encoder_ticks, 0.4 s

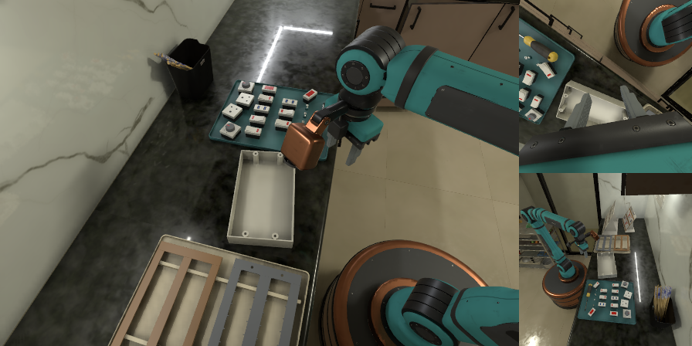R joints 39 -19 112 -1 87 -75, 369 -253 197, -1 -1 -100, -59 80 -1, 53. Base. Camera 513 157 692, 6 -57 -82, -100 -6 -3
2490,1829,3321,2037,3040,1192,53,0,0,2048

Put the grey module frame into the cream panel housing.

2260,1827,3352,2046,3013,1203,53,0,0,2048
